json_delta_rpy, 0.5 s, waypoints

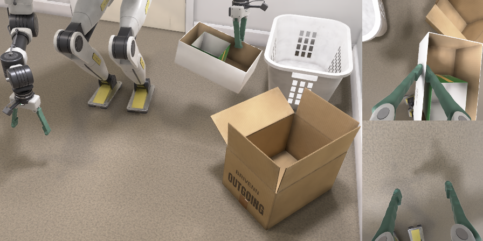R 499 -208 192, 0 -12 -99, 0 -99 12, 124. L 84 568 420, 21 8 -97, 93 -32 18, 1. Camera 1455 588 1176, -74 -14 -66, -19 98 0

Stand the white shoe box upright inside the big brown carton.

{"right": {"position": {"x": 0.0, "y": 0.1, "z": -0.1}}, "left": {"position": {"x": 28.1, "y": 62.8, "z": 8.3}, "rotation": {"roll": 7.4, "pitch": -3.8, "yaw": 17.0}, "grip": 0.00}}
